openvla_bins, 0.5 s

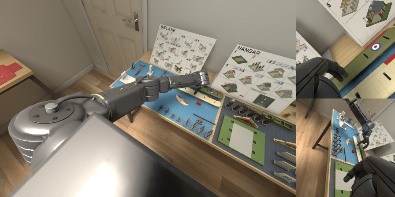R 510 298 264, 0 56 83, -46 -74 50, 28, tips 12 12 105, 13 67 105, 5 37 62, -9 34 55, -18 33 50. L 332 -62 725, 1 55 84, -54 70 -46, 64, tips 13 -1 105, 20 -77 105, 5 -78 105, -8 -34 56, -18 -33 50. Base. Head 32 56. Camera 1429, 0 -55 -83

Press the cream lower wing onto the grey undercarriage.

128 128 128 128 128 128 88 128 128 128 128 128 128 128 128 128 128 128 128 128 128 128 127 130 131 128 128 128 202 128 128 128 128 128 128 128 128 128 128 128 128 128 128 128 128 128 128 128 128
